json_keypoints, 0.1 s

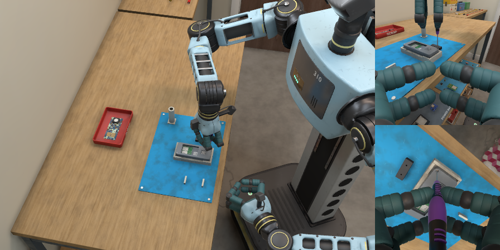R 414 -27 77, 2 1 -100, -13 99 1, 3, tips 18 -10 107, 19 9 107, -19 5 109, -19 -4 109. L 375 142 76, 11 -99 -12, -99 -11 0, 3, tips 19 10 109, 19 -10 109, -19 -10 109, -19 10 109. Base. Camera 707 680 1135, -19 -59 -79, -95 31 0
{"right": {"points": [411.7, -28.4, 197.3, 415.3, -38.1, 77.2, 412.3, -15.4, 77.4], "thumb": [18.2, -9.8, 107.1], "index": [18.6, 9.3, 107.4], "middle": [-18.6, 4.9, 108.7], "ring": [-18.6, -4.4, 108.9]}, "left": {"points": [361.6, 260.1, 89.9, 363.6, 140.4, 76.0, 386.8, 143.1, 76.1], "thumb": [18.6, 10.0, 109.4], "index": [18.6, -9.6, 108.7], "middle": [-18.6, -9.7, 108.9], "ring": [-18.6, 10.2, 108.8]}, "base": [0.0, 0.0, 0.000]}

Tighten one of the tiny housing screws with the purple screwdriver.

{"right": {"points": [409.2, -25.1, 200.8, 415.7, -31.6, 80.7, 408.2, -13.1, 81.0], "thumb": [17.7, 0.2, 99.6], "index": [27.6, -5.7, 92.4], "middle": [-18.6, -13.1, 92.2], "ring": [-18.6, 13.6, 91.6]}, "left": {"points": [361.2, 260.2, 90.1, 363.3, 140.5, 76.1, 386.4, 143.1, 76.2], "thumb": [18.6, 9.7, 108.9], "index": [18.6, -9.8, 108.9], "middle": [-18.6, -9.8, 108.5], "ring": [-18.6, 9.6, 108.6]}}
